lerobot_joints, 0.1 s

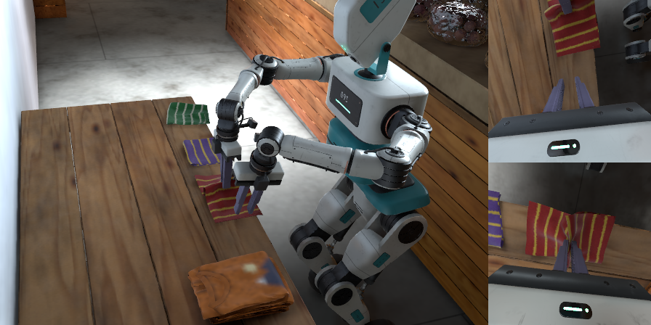R joints 99 -4 -101 51 -76 87 52, 545 32 856, 0 0 -100, -3 100 0, 9. L joints 104 48 -98 83 -74 79 -57, 558 242 912, 14 -24 -96, -99 0 -14, 28. Torso joints 262. Base. Camera 1015 1431 1864, -30 -79 -53, -95 32 6
{"right_j1.pos": 98.6, "right_j2.pos": -4.1, "right_j3.pos": -100.7, "right_j4.pos": 51.3, "right_j5.pos": -76.1, "right_j6.pos": 86.8, "right_j7.pos": 52.5, "right_grip.pos": 7, "left_j1.pos": 103.9, "left_j2.pos": 48.1, "left_j3.pos": -97.6, "left_j4.pos": 83.2, "left_j5.pos": -74.2, "left_j6.pos": 79.4, "left_j7.pos": -56.7, "left_grip.pos": 22, "t1.pos": 261.6, "forward.pos": 0.0, "left.pos": 0.0, "turn_left.pos": 0.0}

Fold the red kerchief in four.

{"right_j1.pos": 98.5, "right_j2.pos": -4.1, "right_j3.pos": -100.8, "right_j4.pos": 51.3, "right_j5.pos": -76.1, "right_j6.pos": 86.7, "right_j7.pos": 52.5, "right_grip.pos": 4, "left_j1.pos": 103.9, "left_j2.pos": 48.1, "left_j3.pos": -97.6, "left_j4.pos": 83.2, "left_j5.pos": -74.2, "left_j6.pos": 79.4, "left_j7.pos": -56.7, "left_grip.pos": 22, "t1.pos": 261.6, "forward.pos": -0.1, "left.pos": 0.0, "turn_left.pos": 0.0}
